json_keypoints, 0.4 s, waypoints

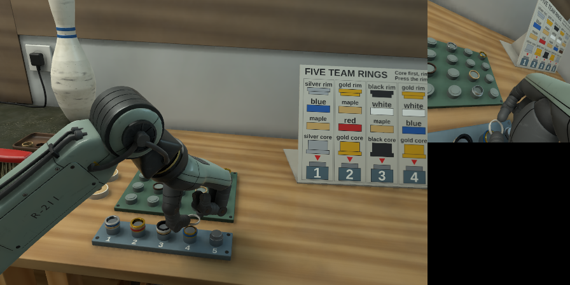R 337 -400 47, 1 -1 -100, 64 -77 2, 9, tips 22 35 129, 24 74 131, 8 53 78, -13 50 69. Camera -110 -392 414, 90 -7 -42, -6 -100 4
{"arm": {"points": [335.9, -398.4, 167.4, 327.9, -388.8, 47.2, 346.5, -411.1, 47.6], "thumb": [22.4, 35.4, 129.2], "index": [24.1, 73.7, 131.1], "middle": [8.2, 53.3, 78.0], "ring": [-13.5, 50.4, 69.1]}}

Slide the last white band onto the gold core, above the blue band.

{"arm": {"points": [327.5, -395.2, 157.4, 321.0, -387.7, 37.4, 333.9, -403.0, 37.4], "thumb": [23.0, 39.4, 126.9], "index": [24.8, 69.2, 129.0], "middle": [8.2, 53.3, 77.9], "ring": [-13.5, 50.5, 69.0]}}
